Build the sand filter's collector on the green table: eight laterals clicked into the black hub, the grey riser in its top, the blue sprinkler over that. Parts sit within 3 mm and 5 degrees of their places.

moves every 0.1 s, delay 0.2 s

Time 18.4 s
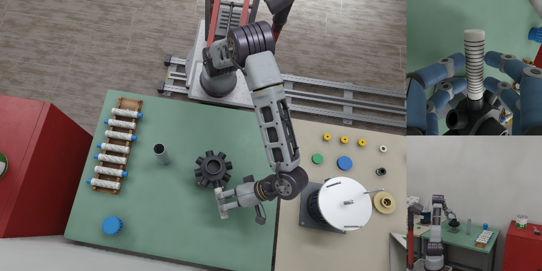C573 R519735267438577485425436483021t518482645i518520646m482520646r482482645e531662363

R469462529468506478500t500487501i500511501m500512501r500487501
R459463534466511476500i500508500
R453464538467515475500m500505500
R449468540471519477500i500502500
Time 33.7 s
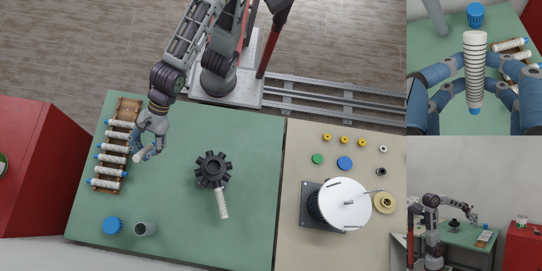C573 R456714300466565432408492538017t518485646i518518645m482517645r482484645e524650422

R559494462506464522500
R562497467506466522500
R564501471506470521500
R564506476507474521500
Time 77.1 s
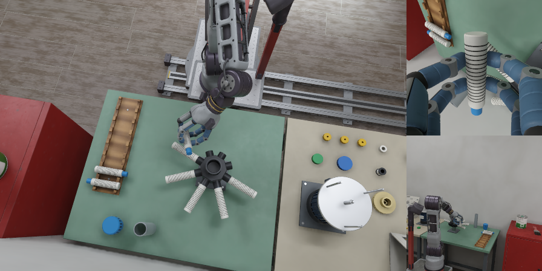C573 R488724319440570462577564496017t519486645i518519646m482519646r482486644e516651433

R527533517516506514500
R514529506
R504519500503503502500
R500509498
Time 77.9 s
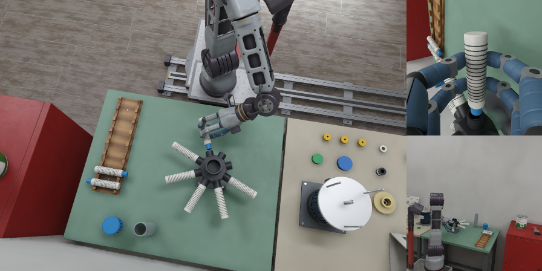C573 R502739328423562482560579514017t519486645i518519646m482519646r482486644e517649412

R499499497501500500500
R499499495
R500499494
R501500494
R502500494
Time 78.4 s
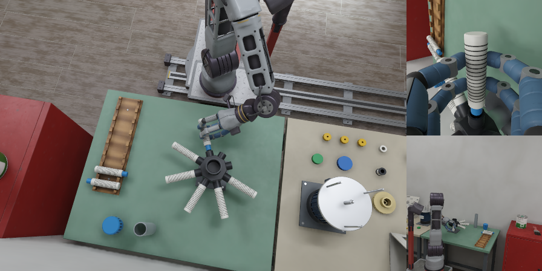C573 R501739327423562483560578515017t519486645i518519646m482519646r482486644e517649411

R502500494i500451465r500543470
R501500494
R501500494
R501500494
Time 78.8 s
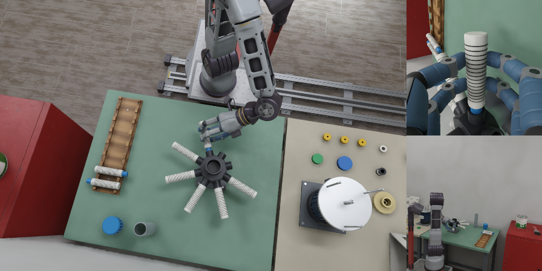C573 R502739325423562483560578515017t519486645i518519646m482519646r482486644e518649409

R502500494
R502500494
R502500494
R501500493500500500500
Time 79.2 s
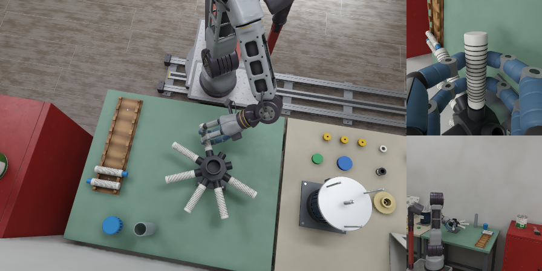C573 R502739322423562483560578515017t519486645i518519646m482519646r482486644e519649407

R502500491
R502500489i500452466m500452466r500544468
R500500500500500500500
hold
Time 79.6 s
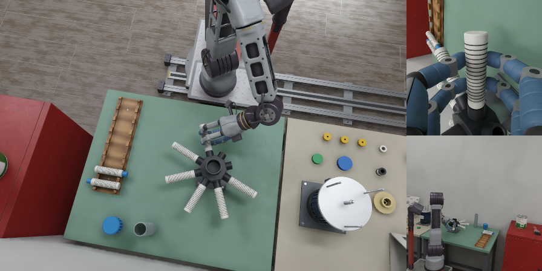C573 R502739322423562484560578515017t519486645i518519646m482518646r482486644e520649405

hold
hold
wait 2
R501500501499499500500
R500500502
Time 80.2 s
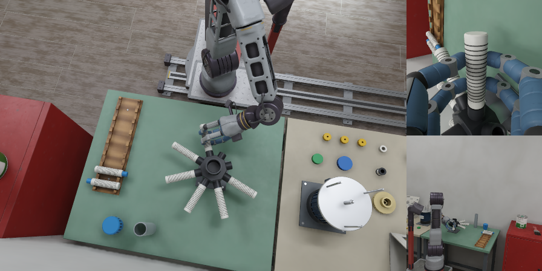C573 R502739322423562484560578515017t519486645i518519646m482519646r482486644e520649406

R500500503
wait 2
R500500501t500518492i500472487m500471487r500526487
Rt501500500i500499500m500499500r500501500
R501499501t500499500i500500501m500500501r500500501
R503498501i500500499m500500499r500500499
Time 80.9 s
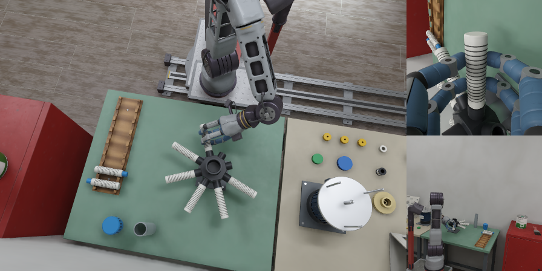C573 R502739322423562483560579514017t518486645i518519646m482519646r482485644e519649406

R508494503t500500499i500500499m500500499r500501499
R512488504498501499500t500500499r500500499
R510478501487506491500t500498500i500502500m500502500r500498500
R502470496474511481500t500496500r500496500
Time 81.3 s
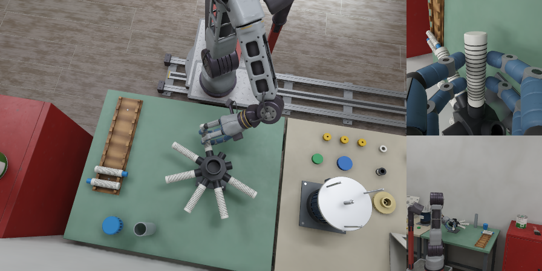C573 R504738322423562483560579515022t519483645i518522646m482521646r482483645e519649407

R489463489464515472500t500495501r500495501
R479461484461517469500t500496501r500495501
R471461480460520467500t500497501
R469463480462523467500t500498501r500498501
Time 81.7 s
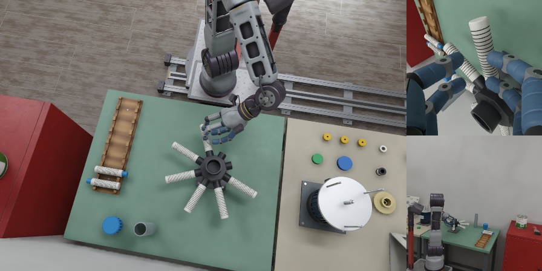C573 R505727321435571472576563484027t519480645i518523646m482523646r482480645e514650421

R468468480464526468500
R468473482466528468500
R468479484468530468500
R467483486470532467500
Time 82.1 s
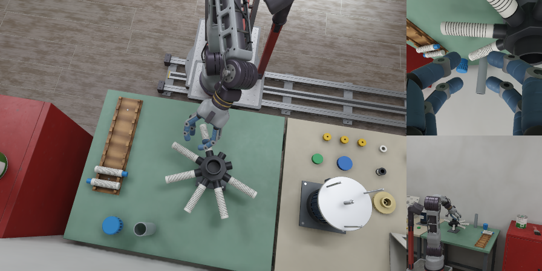C573 R494713312457575450579505439031t519477646i518524646m482523646r482476646e516652437

R467488486473534467500
R467491487474535467500
R468494488476536467500
R467497490477537467500
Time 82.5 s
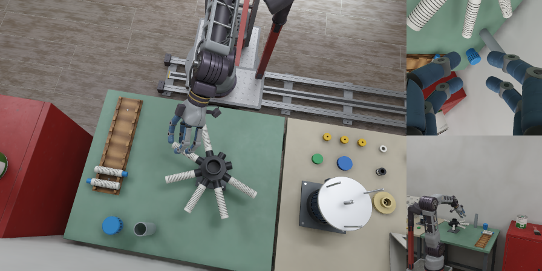C573 R481705305465569437536448423031t519477646i518524646m482523646r482476646e523653437

R467500491478537468500
R467502492478537469500
R468504492479536469500
R468506493480536469500
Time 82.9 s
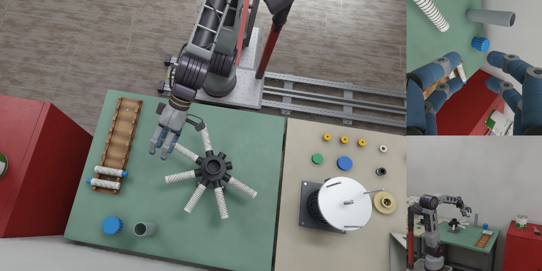C573 R468703301462565434469424443031t519477646i518524646m482523646r482476646e524651431

R467509494481536468500
R467511495481537468500
R466515496482539467500
R465517497482539466500
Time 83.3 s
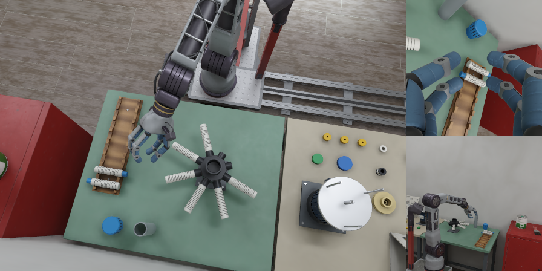C573 R455706298458564436421439491031t519477646i518524646m482523646r482476646e522650422

R464523499484539465500
R463526501485540464500
R462534502488540464500
R460538504491539463500
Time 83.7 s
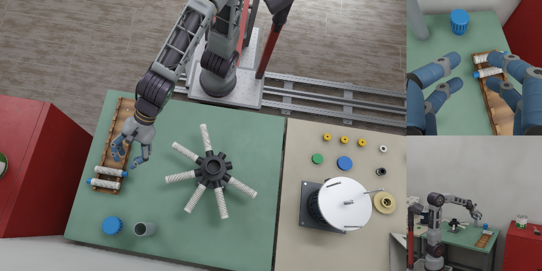C573 R441712297457570443413486547031t519477646i518524646m482523646r482476646e517649411

R459543505495538462500
R461542506497538461500
R469537504500535463500
R477527502501531467500
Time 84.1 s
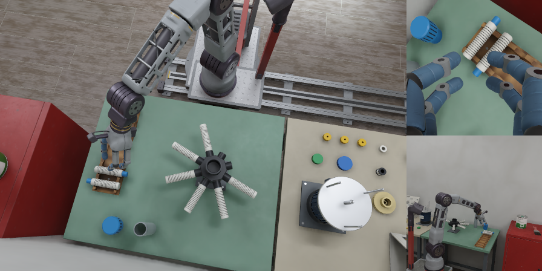C573 R427725298467581452447526581031t519477646i518524646m482523646r482476646e505651397

R487519499502522477500
R495512498501513488500
R500506498500505496500
R500502499500502499500
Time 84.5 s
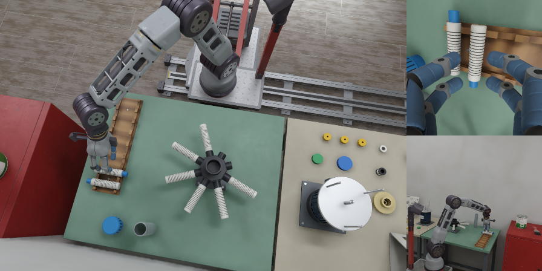C573 R416739300490592462506539592031t519477646i518524646m482523646r482476646e488657385

hold
hold
hold
R500508497
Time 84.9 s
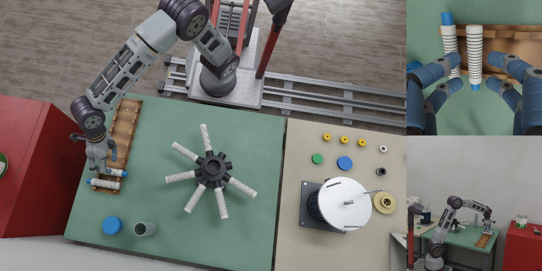C573 R416742299493593463516537591031t519477646i518524646m482523646r482476646e487657384

R500517493
R499524490
R498523491
R498520492
R499514495
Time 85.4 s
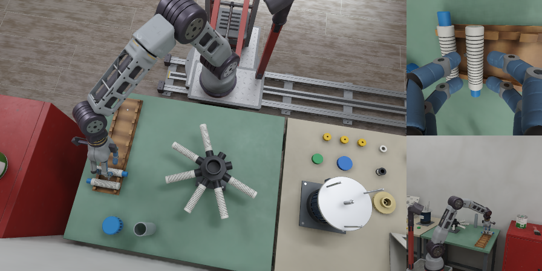C573 R416747297493593463516537592031t519477646i518524646m482523646r482476646e485659382

R500507497
hold
hold
hold
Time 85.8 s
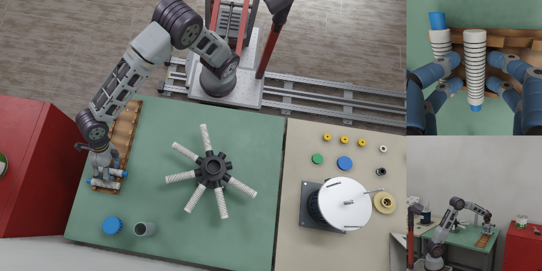C573 R415753295493593463516537592031t519477646i518524646m482523646r482476646e483660379

Rt500503500i500498500m500497500r500503500
Rt500504500i500496500m500496500r500505500
Rt500504500m500496500
Rt500504500i500496500m500496500r500505500
Rt500504500i500496500m500496500r500505500
Rt499500500i500500501m500499500r500501500
